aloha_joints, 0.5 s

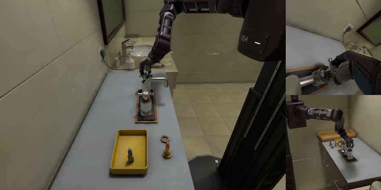R joints 94 52 -132 119 -139 79 -45, 439 -274 953, -1 1 -100, 62 -79 -1, 17, tips 13 24 104, 19 54 105, 5 53 105, -8 35 47, -18 35 43. Torso joints 781. Base. Camera 504 477 1321, -5 -84 -54, -100 8 -3
[1.644, 0.914, -2.304, 2.069, -2.422, 1.380, -0.783, 0.21, 0.013, 0.024, 0.104, 0.019, 0.054, 0.105, 0.005, 0.053, 0.105, -0.008, 0.035, 0.047, -0.018, 0.035, 0.043, 0.781, 0.000, 0.000, 0.000]

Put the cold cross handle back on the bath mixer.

[1.645, 0.914, -2.304, 2.069, -2.422, 1.381, -0.783, 0.36, 0.013, 0.015, 0.105, 0.020, 0.062, 0.105, 0.006, 0.062, 0.105, -0.008, 0.035, 0.047, -0.018, 0.035, 0.043, 0.781, 0.000, 0.000, 0.000]
